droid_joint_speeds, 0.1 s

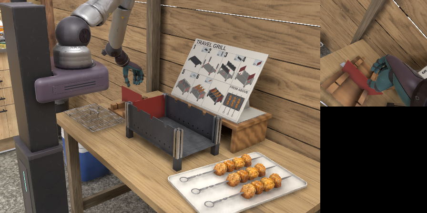R joints -19 61 27 104 53 -41 -46, 494 314 160, 8 1 -100, 97 21 8, 29, tips 15 25 124, 21 68 125, 4 69 126, -12 68 122, -28 71 109. Torso joints 856. Base. Camera -404 -1077 686, 57 73 -37, 79 -61 2

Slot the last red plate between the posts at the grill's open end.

[-0.03, 0.37, -0.05, -0.18, -0.29, -0.10, 0.20, 0.70, 0.000, 0.000, 0.000, 0.000, 0.000, 0.000, 0.000, 0.000, 0.000, 0.000, 0.000, 0.000, 0.000, 0.000, 0.000, -0.001, 0.000, 0.000, 0.00]
